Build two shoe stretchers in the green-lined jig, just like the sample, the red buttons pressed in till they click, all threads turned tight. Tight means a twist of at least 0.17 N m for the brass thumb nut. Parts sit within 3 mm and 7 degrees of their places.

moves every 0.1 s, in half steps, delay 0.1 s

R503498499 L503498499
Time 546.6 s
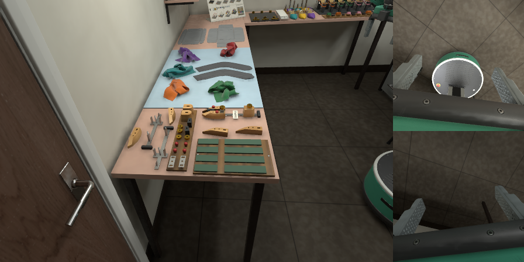C539 R699594515500600500539500408110e743568593 L700599386500600500461500592110e787558354

B501500500
B505498500
B510496500
B515494500
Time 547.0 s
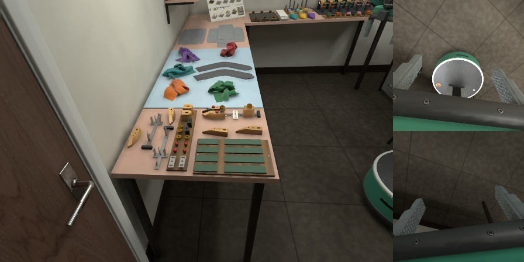C539 R698594515500600500539500408110e742568593 L699599386500600500461500592110e786558354

B519493499
B524491499
B529490500
B533488500
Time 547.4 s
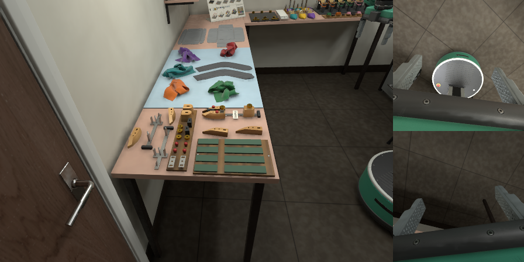C539 R688594515500600500539500408110e734568592 L689599385500600500461500592110e777558354

B536486499
B540485499
B544484499
B549482499
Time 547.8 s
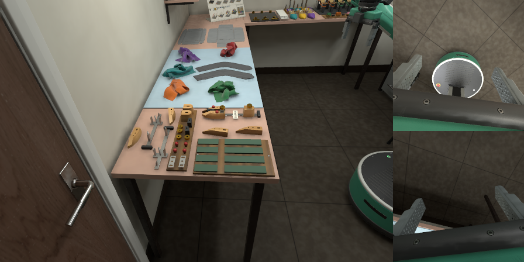C539 R670594515500600500538500408110e717568592 L671599385500600500461500592110e760558353

B551481499
B554480499
B556479499
B559478499
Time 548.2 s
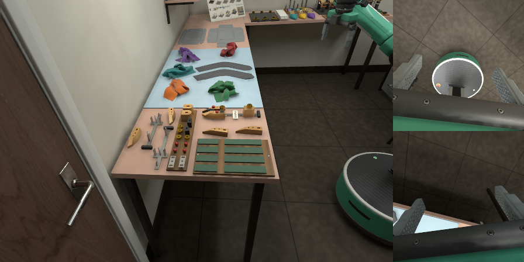C539 R646594514500600500538500408110e694568591 L647599384500600500461500592110e736558352

B560478499
B563477499
R503498499 L503500499 B563476499
B564476499
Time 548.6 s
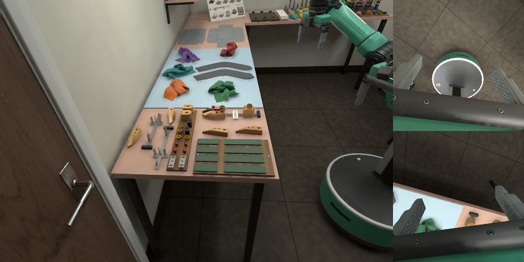C539 R617594513500600500538500407110e666568590 L618599383500600500462500592110e708558351

B564476499
B565476499
B565476499
B564476499
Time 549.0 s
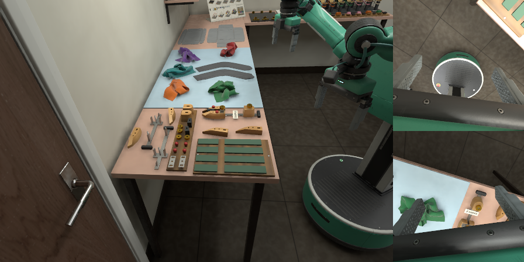C539 R588594513500600500538500407110e637568589 L588599383500600500462500592110e678558350

B563476498
B562477498
B560478499
B557479499
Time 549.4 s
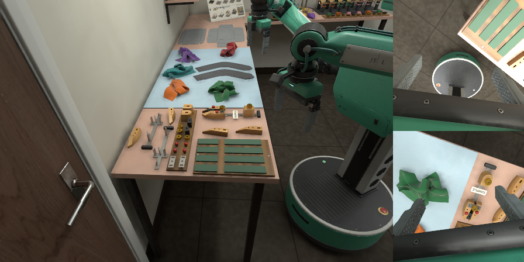C539 R558594512500600500537500407110e608568589 L558599383500600500462500593110e647558349

B555479499
B553480499
B550482499
B547483499
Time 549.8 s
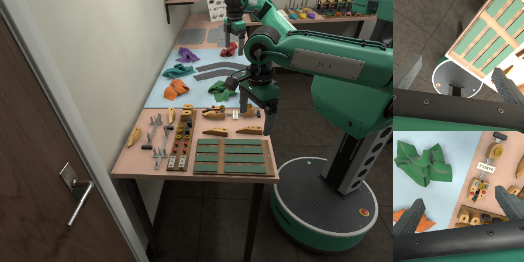C539 R533594512500600500537500407110e582568588 L532599382500600500463500593110e621558348

B543484500
B539485500
B535487499
B531489499
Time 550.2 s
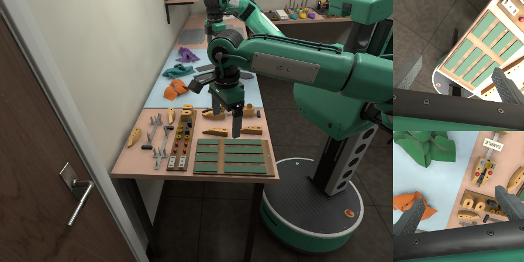C539 R514594511500600500537500407110e562568588 L512599382500600500463500593110e601558348

B526490499
B522492500
B518494500
B513495500
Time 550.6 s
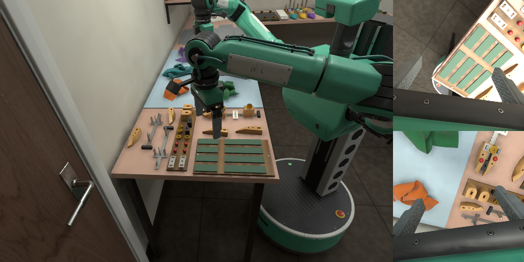C539 R502594511500600500537500407110e549568588 L501599382500600500463500593110e588558347

B508497500
hold
hold
hold
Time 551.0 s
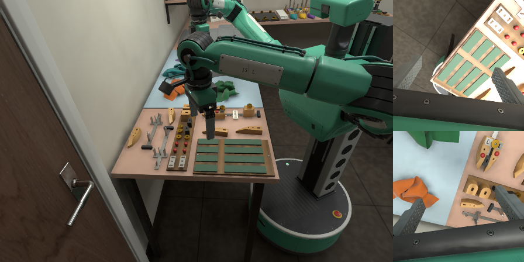C539 R499594511500600500536500407110e545568587 L497599381500600500463500593110e583558347

hold
hold
hold
hold
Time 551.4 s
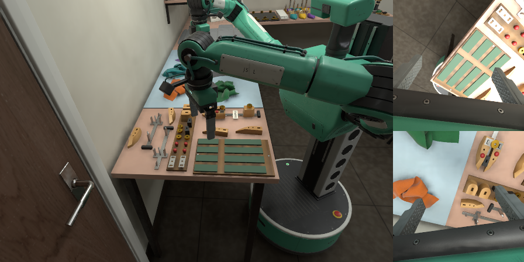C539 R499594511500600500536500407110e545568587 L498599381500600500463500593110e583558347

hold
R495506482500510500500e483500486 L522500490
R484518464500522500460e468500475 L540504479
R476526449500532500460e456502465 L554504467
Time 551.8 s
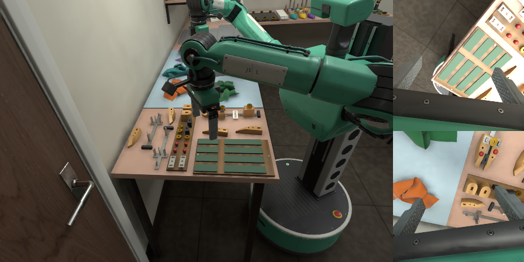C539 R498595509500600500532500405110e544568586 L500600380500600500463500593110e585558346

R471530439500540500460e456494455 L566506464
R466536427500548500475 L580508460
R461540417499552502500 L588506452
R459544412499554502500 L594508448e581512443
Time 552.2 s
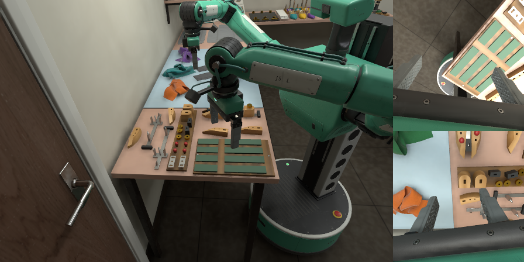C539 R490603494500600501500501400064e535566577 L515601372499600500463500593110e597558335

R459546412500556500500 L595508450e583514449
R458546413500556500500 L595508450e583520449
R455544415499556502500e451500416 L595508450e582526452
R456544413499556502500e449510415 L595508450e585532455
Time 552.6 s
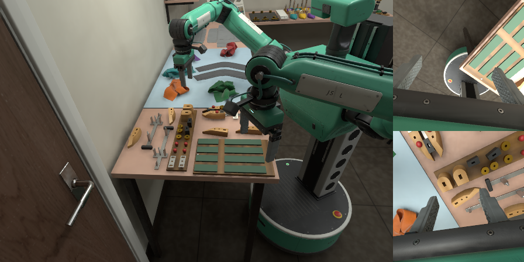C539 R480613475500600501459501409064e527560559 L535604361499600500463499593110e616562323

R455546415499556502500e458506407 L593510451e583538461
R456546413499556502500e466502401 L595508450e585542464
R456544413497556501500e468508400 L595508450e584548467
R455544415499556502500e465526403 L593508451
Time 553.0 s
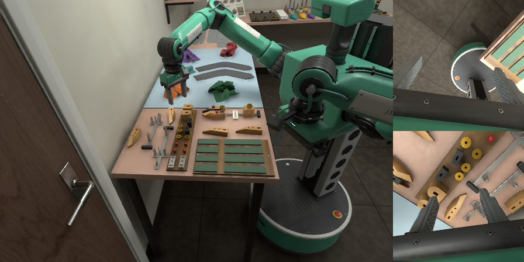C539 R470624456500600501425501434064e517561540 L556606350499600500463499593110e636570313

R455544417499556502500e461542404 L590508455
R455546417500556500500e468542400 L582506461
R454546419500554500500e480536395 L569504467
R457546422499552502500 L557504472
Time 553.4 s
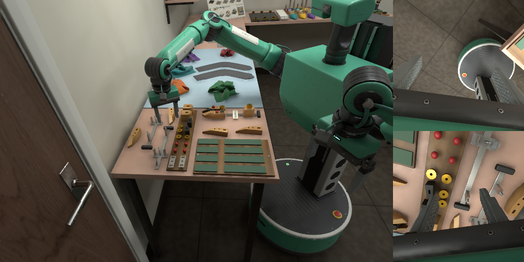C539 R460634437500600501405501470064e510568519 L574608340499600500463499593110e654583308

R460544427499550502500 L545502478
R465544439499542502500 L524500491
R471544453499532502500e488560438
R482540476499520502500e487550467
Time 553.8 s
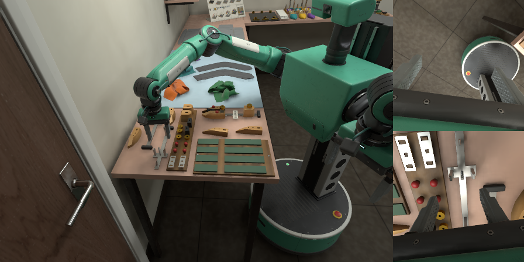C539 R452644421500600501400500504064e508577498 L582609336499600500463499593110e662591307

R494532494
R500514500
R502502501499500502500
hold
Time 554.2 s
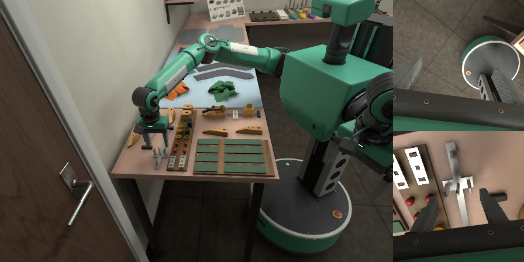C539 R451650419500600501401500510064e506584494 L581609336500600500463500593110e662590307

hold
R501498504
hold
L503496503
L503494505
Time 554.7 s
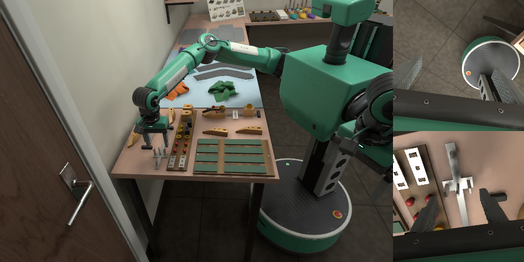C539 R451650419499600501401499510064e506583494 L581609336500600500463500593110e662590307

hold
hold
hold
R504508501
R504520499
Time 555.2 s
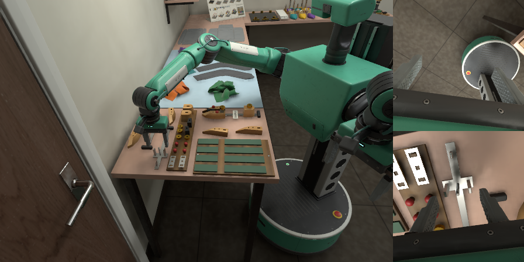C539 R451650419499600501401499510064e506583494 L582609336500600500463500593110e662590307

R504534499
R502538501
R501532503
R501520503
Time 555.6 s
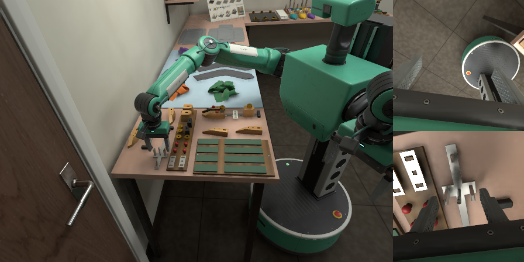C539 R451656418499600501401499510064e505586494 L582609336500600500463500593110e662590307

R501508503
hold
hold
R501498503497500501460
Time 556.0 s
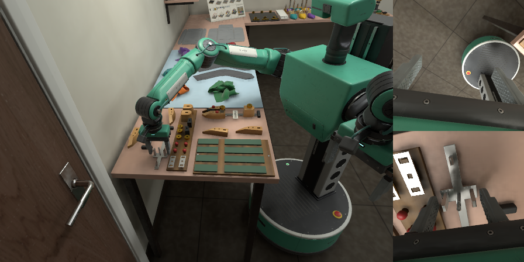C539 R451659418499600501401499510064e505588494 L582609336500600500463500593110e662590307

R501498503497500501460
R501498503500500500460
R501498503500500500490
R501498503500500500490
